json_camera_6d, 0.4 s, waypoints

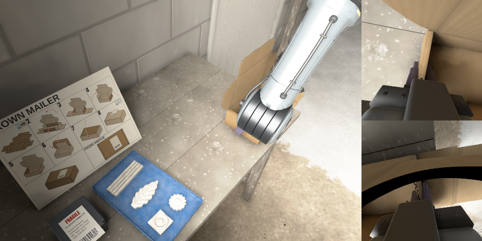R 409 -83 1220, -3 68 74, 69 -52 51, 7. L 239 33 1095, -29 46 84, 69 -51 52, 20. Base. Camera 1630, 3 -67 -74
{"right": {"position": [0.409, -0.083, 1.220], "rotation": [-0.725, -0.522, 0.449, 0.688, -0.518, 0.508], "gripper": 0.007}, "left": {"position": [0.239, 0.033, 1.095], "rotation": [-0.668, -0.725, 0.167, 0.686, -0.514, 0.516], "gripper": 0.020}, "base": [0.000, 0.000, 0.000]}

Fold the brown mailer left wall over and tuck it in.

{"right": {"position": [0.411, -0.079, 1.225], "rotation": [-0.723, -0.523, 0.452, 0.690, -0.523, 0.499], "gripper": 0.000}, "left": {"position": [0.236, 0.035, 1.093], "rotation": [-0.667, -0.727, 0.162, 0.698, -0.534, 0.478], "gripper": 0.009}, "base": [0.000, 0.000, 0.000]}
